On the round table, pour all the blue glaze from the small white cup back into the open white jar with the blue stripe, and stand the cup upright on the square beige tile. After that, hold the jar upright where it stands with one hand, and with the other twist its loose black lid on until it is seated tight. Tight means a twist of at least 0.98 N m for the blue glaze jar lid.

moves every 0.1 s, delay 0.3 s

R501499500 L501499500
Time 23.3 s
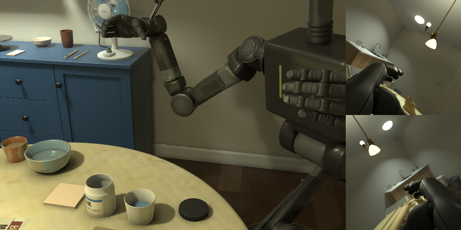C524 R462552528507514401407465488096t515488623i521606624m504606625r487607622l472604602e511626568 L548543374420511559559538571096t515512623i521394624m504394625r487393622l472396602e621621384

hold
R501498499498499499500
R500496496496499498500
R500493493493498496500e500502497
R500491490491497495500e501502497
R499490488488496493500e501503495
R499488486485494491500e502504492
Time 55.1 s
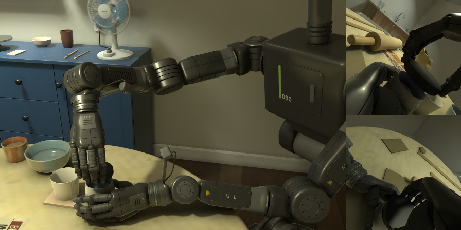C524 R454616433501600500524500403066t514504625i522585626m504586625r487579622l473582609e493584513 L450634435413518547549509587096t515512623i521394624m504394625r487393622l472396602e581638434

Lt500496501i500505501m500505500r500505500l500503502
Rt503544492r501498500 Lt500496501m500505500r500505500
Lt500494501i500506501m500505500r500505500
Lt500494500i500505500m500505500r500505500l500503502
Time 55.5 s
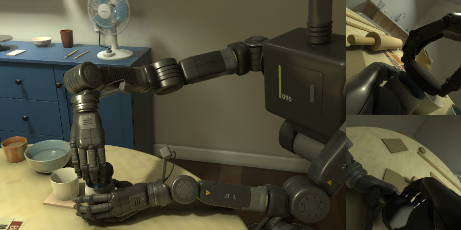C524 R454616433501600500524500403066t514504625i521585626m504586625r487579622l473582609e493584513 L450634434413518547549509587096t515511623i521395625m504395625r488395622l472397603e581638434

Rr500496499 Lt500495500i500505500m500505500r500505500l500503502
Lt500496500i500504500m500505500r500505500l500503502
Lt500495500i500504500m500505500r500505500l500503502
Rr501499500 Lt500495500i500504500m500505500r500505500l501504502
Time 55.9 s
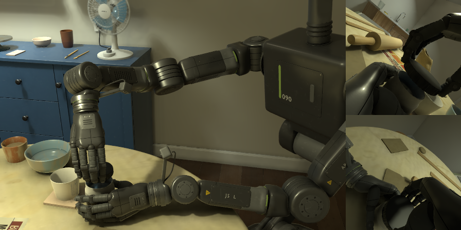C524 R454616433501600500524500403066t515504625i522585626m504586625r488579622l473582609e493584513 L450634434413518547549509587084t515503624i521404626m504403625r488402622l472400605e581638434

Lt500495500i500504500m500505500r500505500
Lt500495500i500504500m500505500r500505500l500505502
Rr500495499 Lt500495500i500504500m500505500r500505500
Lt500495500i500504500m500505500r500505500l500504501
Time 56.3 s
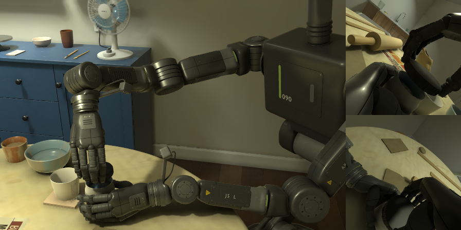C524 R454616433501600500524500403066t515504625i521585626m504586625r487579622l473582609e493584513 L450634434413518547549509587075t515498624i521408626m504408625r488408622l472405607e581638434

Lt500499500i500504500m500505500r500505500l500504501
Rr501498500 Lt500501500i500504500m500505500r500505500l500506501
Li500504500m500505500r500505500l500506500
Li500504500m500505500r500505500l500505500
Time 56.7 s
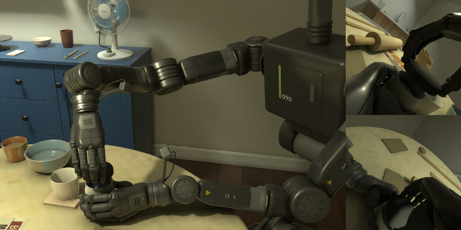C524 R454616433501600500524500403066t515504625i521585626m504585625r487579621l473582609e493584513 L450634434413518547549509587065t515494624i521413626m504414625r488414621l472410609e581638434

Li500505500m500505500r500505500l500504500
Rr500496500 Li500505500m500505500r500499500l500505500
Li500505500m500499500l500505500
Lt500489500m500502499r500501500l500504500
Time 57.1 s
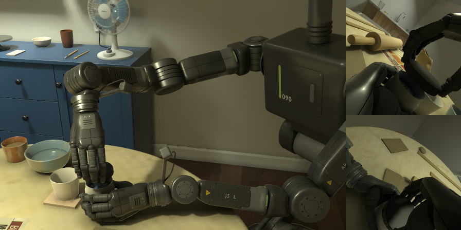C524 R454616433501600500524500403066t515504625i521585626m504586625r488579622l473582609e493584513 L450634434413518547549509587062t515495624i521418626m504419625r488419622l472417609e581638434

Rt502544492r501499500 Lt501469497i500511498m500506498r500503500l500501500
Lt503453490i500519496m500512497r500506499l500502500
Lt503452488i500523495m500513497r500506499l501503500
Rr500496499 Lt503453487i499526494m500516496r500507499l501505500
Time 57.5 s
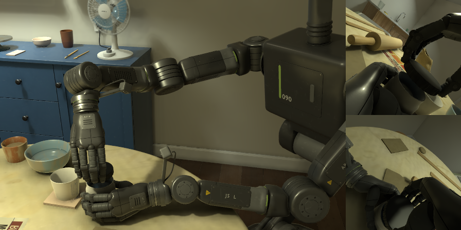C524 R454616433501600500524500403066t515504625i521585626m504585625r487579622l473582609e493584513 L450634434413518547549509587059t516495624i521421626m504421625r488419622l472421609e581638434

Lt502454487i499527494m500517496
hold
Rr501498500 Lt500455487r501507499l501505500
hold
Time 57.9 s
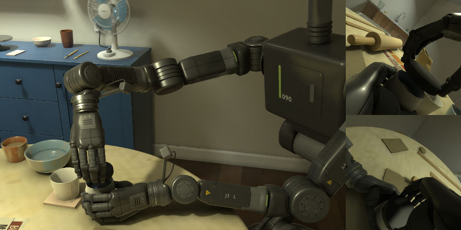C524 R454616433501600500524500403066t515504625i521585626m504585625r488579622l473582609e493584513 L450634434413518547549509587053t517490624i520421625m504422625r487421621l472420609e581638434

R501500500
R502505498r500496500
R503510497
R503511497 Lt499454487l501505500
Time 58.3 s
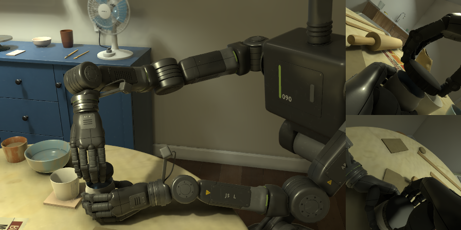C524 R454616433501600500524500403066t515504625i521585626m504586625r488579622l473582609e494584513 L450634434413518547549509587053t517490623i520422625m503422625r488421621l472421609e581638434

R502510499r501500500
R502509500
R502507500
R501503500r500494499
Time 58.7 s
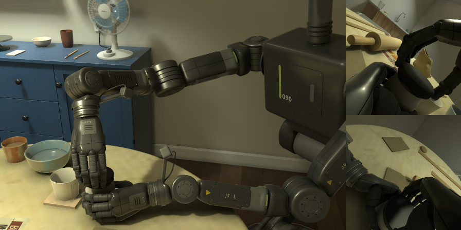C524 R454620432501600500524500403066t515504625i521585626m504585625r487579622l473582609e494586513 L450634434413518547549509587053t517490623i520422625m503422625r488421621l472421609e581638434

Lt498454487i500526494l502506500
hold
Ri498469494r501500500
R500501501500502500500
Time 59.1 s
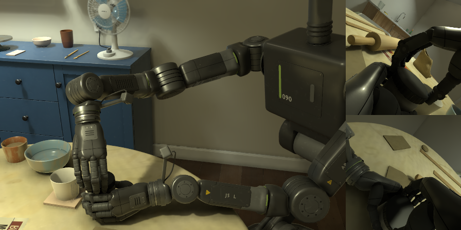C524 R455623432501600500524500403066t515504625i522585625m504585625r487579622l473582609e494587513 L450634434413518547549509587053t517490623i520422625m503422625r488421621l472421609e581638434

R501501500500509500500
R500501500500518500500t501544492r500496499
R500501500500527500500e494511523
R500501500500533500500
